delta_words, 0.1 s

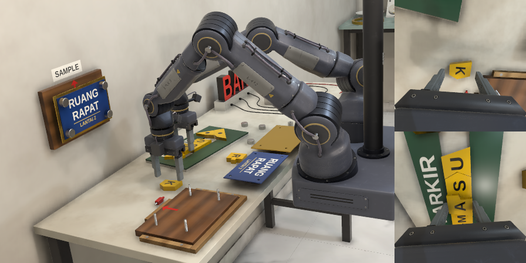R -117 643 1670, 0 100 0, 77 0 -63, 54. L -156 638 1437, 0 100 0, 85 0 -53, 71. Base. Camera 682, -4 34 94, 99 11 0

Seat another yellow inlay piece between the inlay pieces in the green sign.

R down 4 close 10 L down 6 B500500500
